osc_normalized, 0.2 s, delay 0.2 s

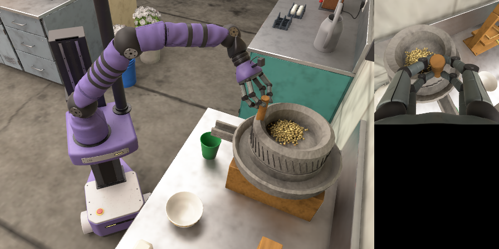R 396 595 385, 72 25 -65, 33 -94 1, 14, tips 20 -12 147, 18 17 147, -18 16 145, -18 -13 145. Camera 1017 99 1018, -67 24 -70, 33 95 1

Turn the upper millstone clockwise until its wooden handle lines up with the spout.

[0.016, -0.002, -0.002, 0.000, 0.001, -0.004, 0.99, 0.000, 0.000, 0.000, 0.000, 0.000, 0.000, 0.000, 0.000, 0.000, 0.000, 0.000, 0.000]
